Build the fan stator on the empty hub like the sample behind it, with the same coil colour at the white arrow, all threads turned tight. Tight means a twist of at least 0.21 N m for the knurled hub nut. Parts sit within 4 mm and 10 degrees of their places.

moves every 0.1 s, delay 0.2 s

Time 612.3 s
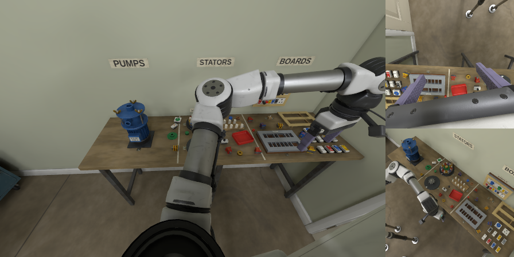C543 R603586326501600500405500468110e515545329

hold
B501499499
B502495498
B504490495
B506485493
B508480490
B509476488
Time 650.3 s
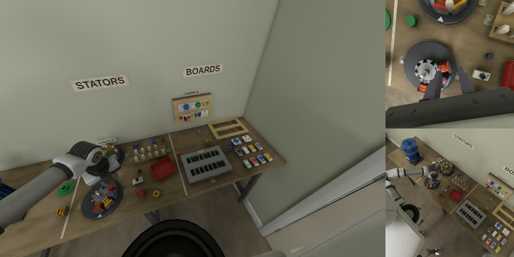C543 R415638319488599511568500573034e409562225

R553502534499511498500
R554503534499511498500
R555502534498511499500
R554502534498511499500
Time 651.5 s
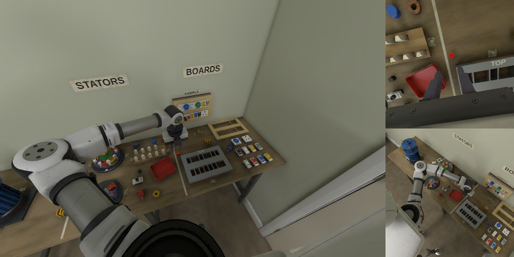C543 R485639365498600505595501531034e425567302

R553503533498511499500
R551505532499511499500
R544507529499509500500
R535510523499507500500
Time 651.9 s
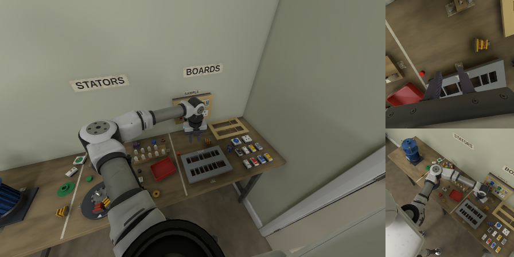C543 R506639378500600502598500518034e440569317

R524511515500505500500
R512510508500503500500
R504507504
hold
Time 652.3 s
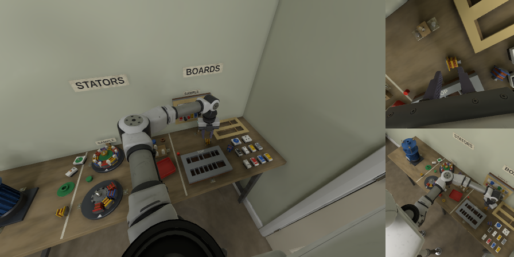C543 R522644388500600500600500506034e457574328

hold
hold
hold
R500506499500498500500
R500513499500496500500
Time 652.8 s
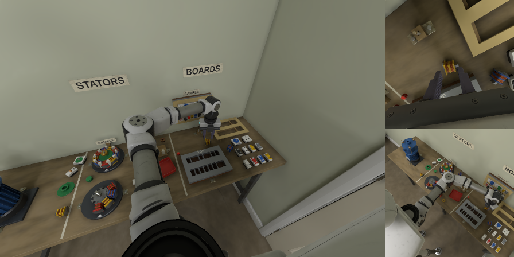C543 R523645389500600500600500505034e458574328

R500515499
R500512500
R500507500
hold
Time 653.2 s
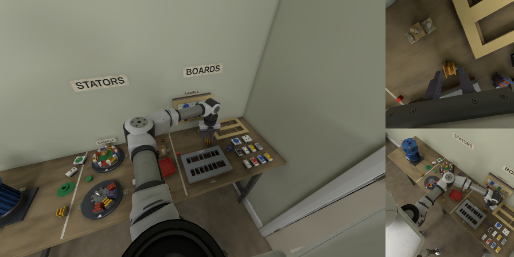C543 R523649389500600500600500509034e458576328

hold
hold
R500500500500500500466
hold
hold
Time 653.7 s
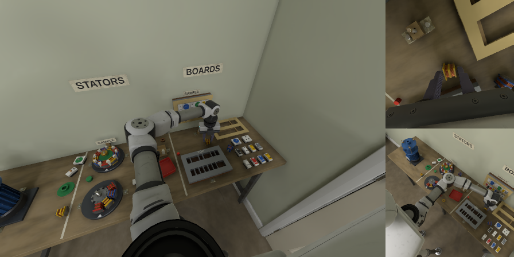C543 R523651389500600500600500509034e458577328

hold
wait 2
R500496500
R500489500
R499478499
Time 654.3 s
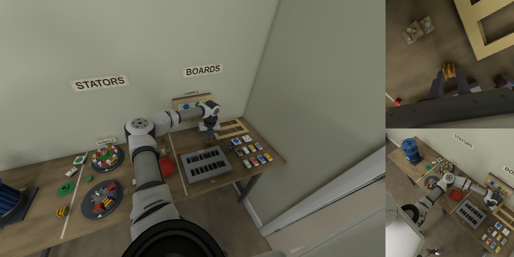C543 R523651389500600500600500509024e458577328

R497468498
R491463495500499500500
R482465488500498500500
R470474481500497500500
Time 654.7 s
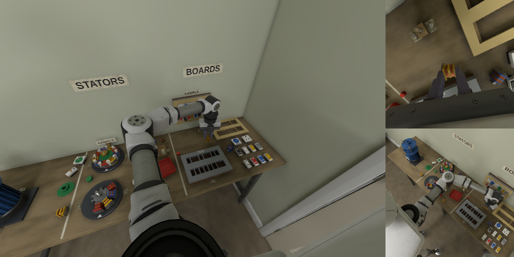C543 R522642388500600500600500509024e457573328

R459486473500496500500
R452495469499496500500e455496467
R449498467499495500500e455498462
R449499466499495500500e457497458
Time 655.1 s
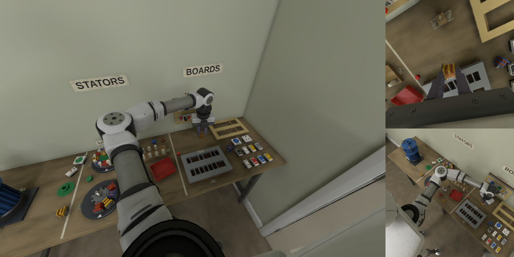C543 R510631380500600501599500513024e444565319

R448499466500495500500e460497455
R448499466500495500500
R448500466499496500500
R448500466499496500500
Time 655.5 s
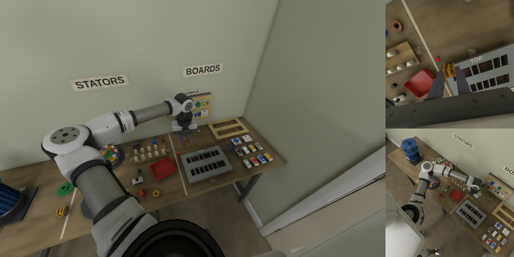C543 R488630365500600500598500520024e425564301

R448499466500495500500
R448499466500495500500
R449499466499495500500
R449499466499495500500e488502445
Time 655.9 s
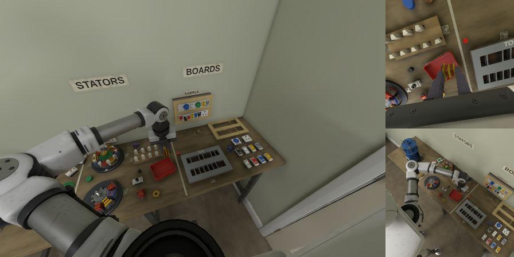C543 R462630348500600501596500528024e410563271

R448499466500495500500
R448499466500495500500
R448499466499496500500
R448499467499496501500
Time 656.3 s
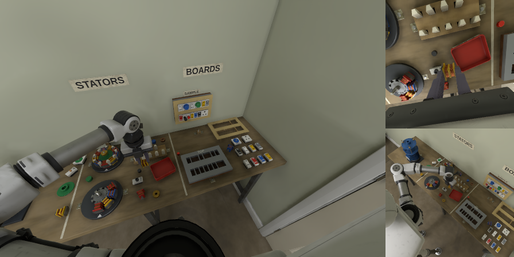C543 R440630333500600500594499535024e407563246

R449499466500495501500
R449499466500495500500
R448500466500495500500
R451502468500495500500e508505468
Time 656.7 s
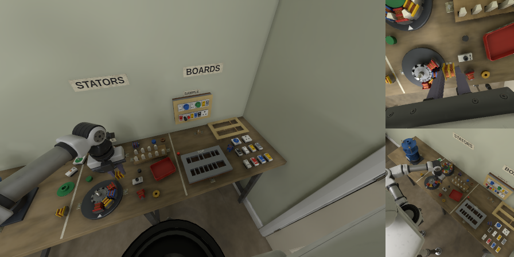C543 R420629320500600500591500541024e408563230

R455505470500496500500e507507474
R464510476499497501500e505507482
R475515483499498501500e502510491
R486516491e501508494
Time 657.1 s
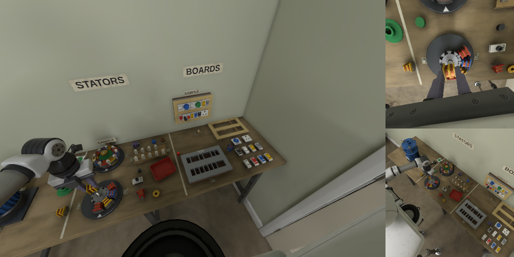C543 R397631304501600500588499547024e412566214

R494513497500499500500e500505498
R499509499e500504499
hold
hold
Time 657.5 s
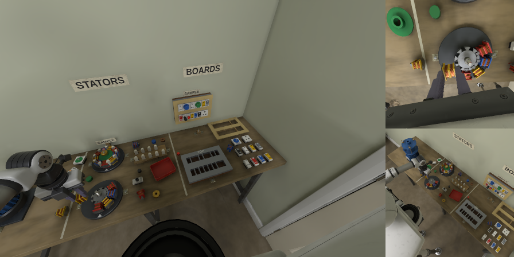C543 R391637300500600500587500549024e412569213

hold
hold
R499506501501500501500
R499512501
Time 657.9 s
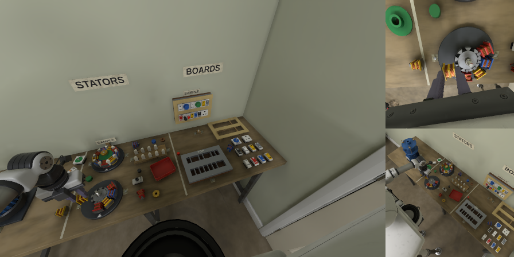C543 R391637300500600500587500549024e412569213

R500516500
R500518500
R500517500
R500514500
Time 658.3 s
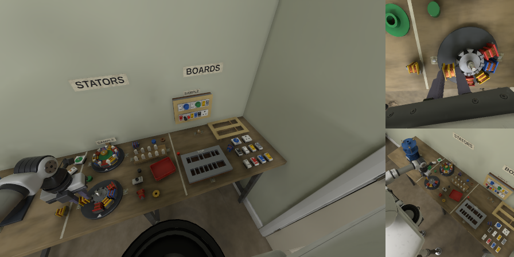C543 R391643300499600501587500549024e412571213

R500508500
hold
hold
R500502499500500500510
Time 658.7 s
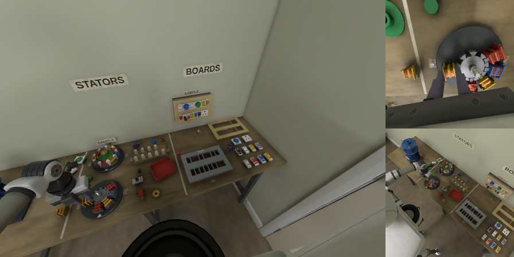C543 R391647301499600501587500549024e412574214

hold
hold
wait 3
R500497500
R500492500
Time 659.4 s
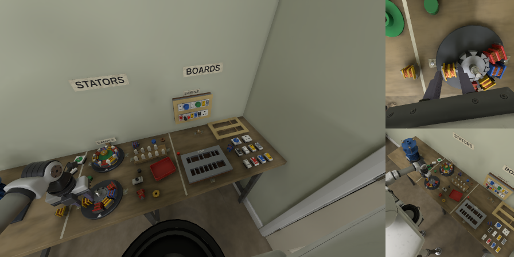C543 R391648300499600501587500549034e412574213

R498485500500501500500
R495479498500502500500
R487478495500503500500
R478483492500505500500
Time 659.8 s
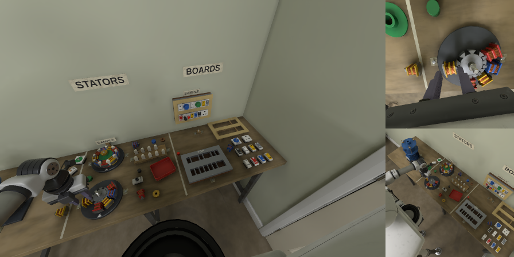C543 R391643300499600501588500548034e412572213

R470493489500507499500
R464504486499509499500
R465511486499509500500
R472514489499508500500
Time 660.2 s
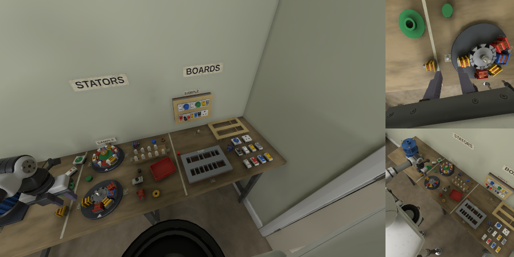C543 R380637296500600501591500541034e413569212

R481513493500505500500
R490511497500502501500
R497508498
hold
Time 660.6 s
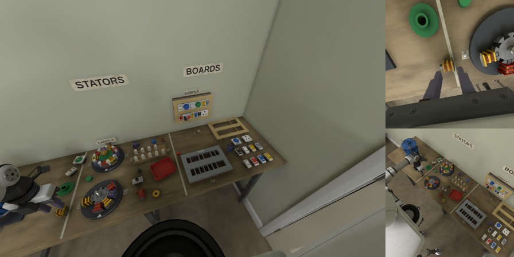C543 R369643292500600500595499531034e412573213

R500500500500500500500
hold
hold
R500507501
R499513501
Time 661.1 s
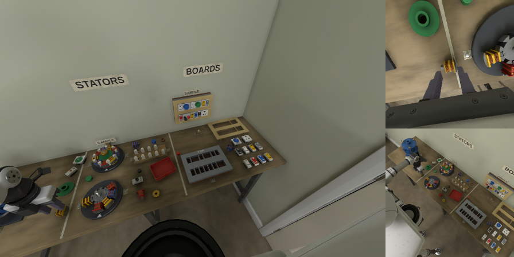C543 R369644292500600500595500531034e412573213

R499515500
R500512500
R501507500
hold
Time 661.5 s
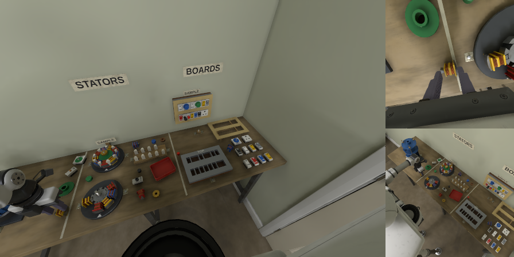C543 R369649292500600500595500531034e412576214

hold
hold
R500500500500500500466
hold
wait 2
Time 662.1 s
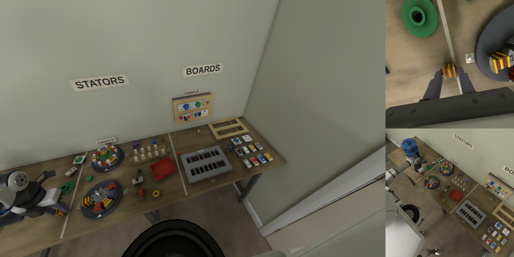C543 R369651292500600500595500531034e411576214

hold
hold
R500496500
R499489500
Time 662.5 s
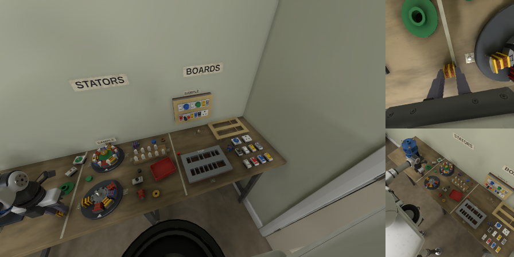C543 R369651292500600500595500531024e411576214

R500478501500499500500
R503468502500497500500e501488498
R510464507500490500500e501483500
R519467515500480500500e500482504
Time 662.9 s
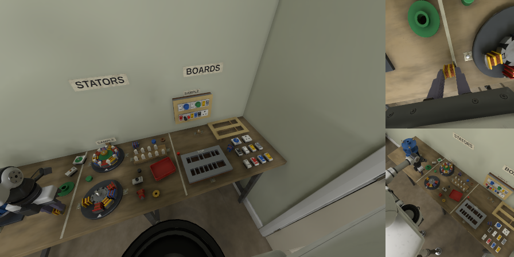C543 R369644292500600500595500532024e412574214

R529476524500469500500
R538488531500459500500
R544498535500453500500
R546503537500451500500
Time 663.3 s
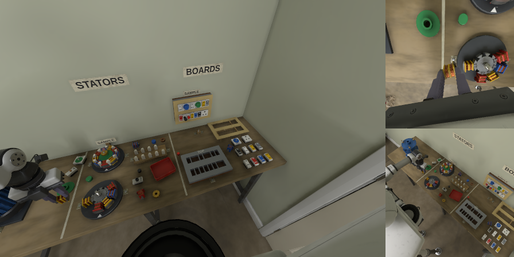C543 R379632300500600500577500564024e411567215

R541506533500455500500
R533509526501464500500
R522510518501475500500
R512510509500486500500
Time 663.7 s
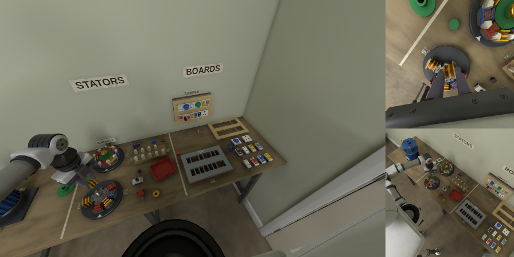C543 R397634315500600500520500598024e409564225

R505507504500494500500
R502503501
hold
hold
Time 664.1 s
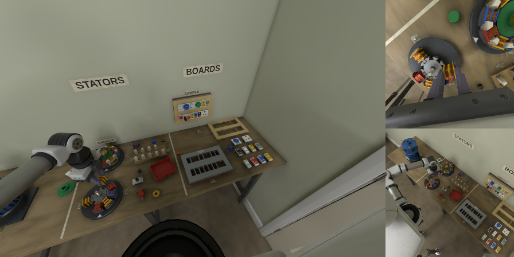C543 R402637319500600500501500600024e408565230

hold
R500506500
R501512501
R501517501
R500519500501501500500
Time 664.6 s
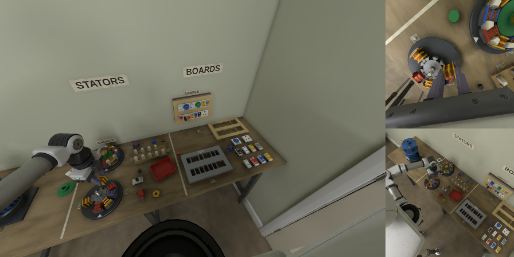C543 R402638319500600500501500600024e408565230

R500517499
R501514500
R500508500
hold
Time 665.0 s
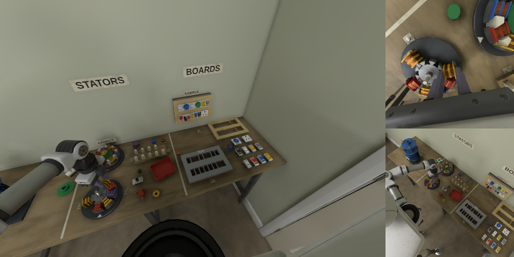C543 R402647319500600501502499600024e407570230

hold
R501502500499500500510
hold
hold
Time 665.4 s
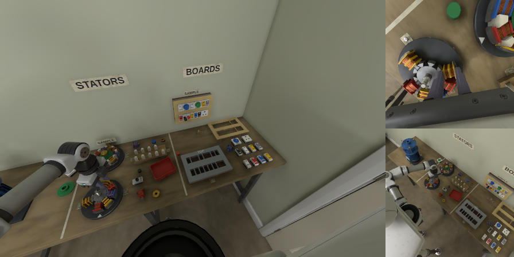C543 R402648319500600501502499600024e407570231

hold
R500502500
hold
R500496500
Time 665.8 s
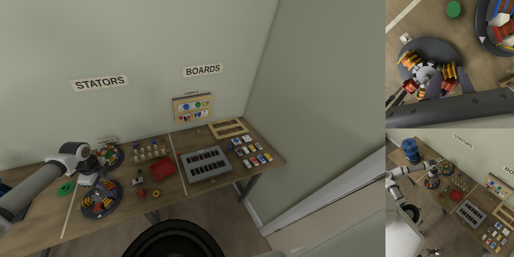C543 R402648319500600500502500600034e407570231

R500490500
R504482501501503500500
R511476504501508500500
R522476509500516500500
R536482514499525500500
